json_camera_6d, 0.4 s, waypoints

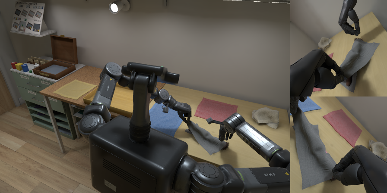R 409 225 1072, 0 85 53, 29 -51 81, 0, tips 13 41 125, 21 49 125, 4 50 125, -12 51 122, -27 52 109. L 247 145 1174, 31 82 49, -95 21 24, 0, tips 14 -42 124, 20 -50 125, 7 -45 63, -10 -43 56, -22 -42 51. Base. Camera 1602, -1 -84 -54
{"right": {"position": [0.409, 0.225, 1.072], "rotation": [-0.958, -0.151, 0.244, 0.287, -0.512, 0.810], "gripper": 0.000, "thumb": [0.013, 0.041, 0.125], "index": [0.021, 0.049, 0.125], "middle": [0.004, 0.050, 0.125], "ring": [-0.012, 0.051, 0.122], "little": [-0.027, 0.052, 0.109]}, "left": {"position": [0.247, 0.145, 1.174], "rotation": [-0.090, 0.537, -0.839, -0.947, 0.215, 0.239], "gripper": 0.000, "thumb": [0.014, -0.042, 0.124], "index": [0.020, -0.050, 0.125], "middle": [0.007, -0.045, 0.063], "ring": [-0.010, -0.043, 0.056], "little": [-0.022, -0.042, 0.051]}, "base": [0.000, 0.000, 0.000]}

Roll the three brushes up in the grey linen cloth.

{"right": {"position": [0.421, 0.204, 1.078], "rotation": [-0.948, -0.162, 0.275, 0.319, -0.511, 0.799], "gripper": 0.001, "thumb": [0.015, 0.044, 0.124], "index": [0.022, 0.050, 0.125], "middle": [0.004, 0.050, 0.125], "ring": [-0.012, 0.051, 0.122], "little": [-0.027, 0.052, 0.109]}, "left": {"position": [0.256, 0.125, 1.183], "rotation": [-0.090, 0.538, -0.838, -0.954, 0.196, 0.228], "gripper": 0.000, "thumb": [0.016, -0.060, 0.117], "index": [0.019, -0.033, 0.118], "middle": [0.007, -0.045, 0.063], "ring": [-0.011, -0.043, 0.056], "little": [-0.021, -0.042, 0.051]}, "base": [0.000, 0.000, 0.000]}
